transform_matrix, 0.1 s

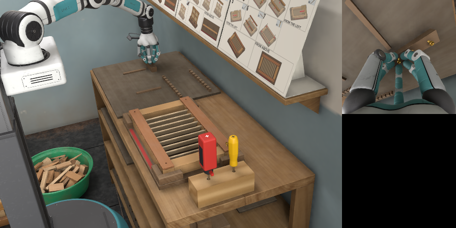R 620 460 55, 0 0 -100, 100 1 0, 21, tips 0 -18 146, 18 -5 146, 11 15 147, -11 15 147, -18 -6 146. Base. Camera 105 -1463 882, 26 83 -50, 94 -34 -8
matrix: -0.011 1.000 -0.001 0.620 1.000 0.011 0.000 0.460 0.000 -0.001 -1.000 0.055; gripper: 0.021; thumb: 0.000 -0.018 0.146; index: 0.018 -0.005 0.146; middle: 0.011 0.015 0.147; ring: -0.011 0.015 0.147; little: -0.018 -0.006 0.146
base: 0.000 0.000 0.000

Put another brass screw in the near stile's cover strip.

matrix: -0.011 1.000 -0.001 0.620 1.000 0.011 -0.001 0.460 -0.001 -0.001 -1.000 0.055; gripper: 0.012; thumb: 0.000 -0.015 0.146; index: 0.014 -0.004 0.146; middle: 0.008 0.011 0.147; ring: -0.009 0.012 0.147; little: -0.014 -0.005 0.146
